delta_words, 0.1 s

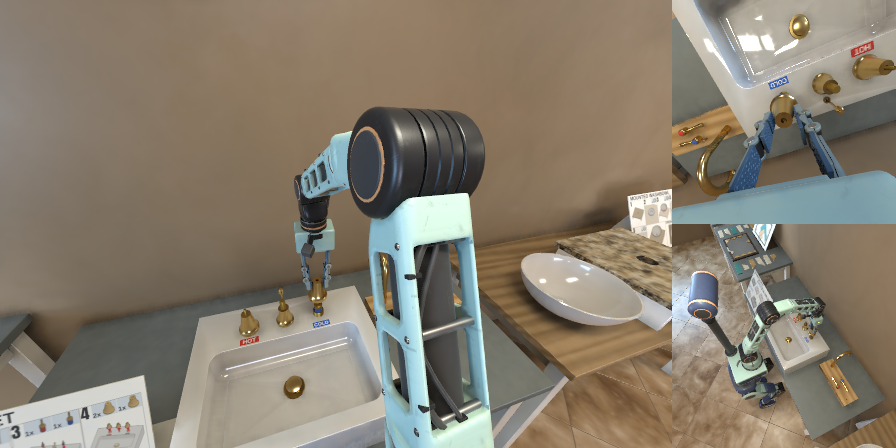R -54 489 517, 0 100 1, -99 0 -17, 35. Base. Camera 763, 0 51 86, 100 0 0

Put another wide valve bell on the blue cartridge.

R down 27 tipaway 0 close 34 B500500500
